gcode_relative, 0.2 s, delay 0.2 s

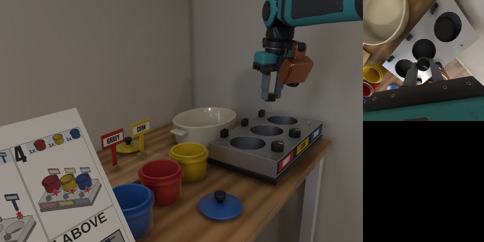R 302 -550 185, 7 -9 -99, -84 -55 -1, 31. Camera 323 288 380, 27 -91 -31, -96 -27 -4

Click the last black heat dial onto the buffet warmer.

G91 G1 X-36.2 Y-24.5 Z-16.3 A0.2 B-0.4 C-3.4 S18.2
